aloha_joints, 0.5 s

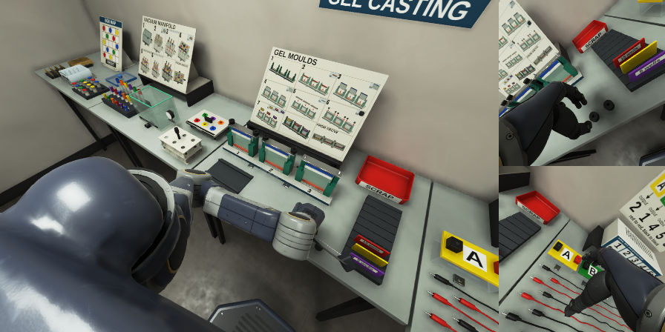R joints 80 66 -63 111 62 -87 17, 452 -360 203, 0 0 -100, 100 0 0, 96, tips 15 -12 123, 21 106 124, 4 106 125, -13 107 122, -28 104 102. L joints 36 47 -101 123 8 -99 77, 380 56 62, 4 1 -100, -100 -1 -4, 34, tips 15 -22 124, 24 -71 125, 7 -72 125, -10 -40 66, -21 -39 60. Torso joints 558. Base. Head 37 49. Camera 95 46 616, 52 40 -75, 60 -80 0
[0.631, 0.817, -1.762, 2.143, 0.136, -1.727, 1.347, 0.36, 0.015, -0.022, 0.124, 0.024, -0.071, 0.125, 0.007, -0.072, 0.125, -0.010, -0.040, 0.066, -0.021, -0.039, 0.060, 1.401, 1.149, -1.102, 1.940, 1.077, -1.519, 0.299, 1.00, 0.015, -0.012, 0.123, 0.021, 0.106, 0.124, 0.004, 0.106, 0.125, -0.013, 0.107, 0.122, -0.028, 0.104, 0.102, 0.558, 0.000, 0.000, 0.000, 0.647, 0.850]

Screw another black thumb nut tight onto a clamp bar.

[0.703, 0.792, -1.909, 2.059, 0.058, -1.593, 1.399, 0.27, 0.015, -0.027, 0.124, 0.024, -0.067, 0.125, 0.007, -0.067, 0.125, -0.010, -0.040, 0.065, -0.021, -0.039, 0.060, 1.401, 1.148, -1.103, 1.939, 1.076, -1.518, 0.299, 1.00, 0.015, -0.012, 0.123, 0.021, 0.106, 0.124, 0.004, 0.106, 0.125, -0.013, 0.107, 0.122, -0.028, 0.104, 0.102, 0.558, 0.000, 0.000, 0.000, 0.647, 0.850]
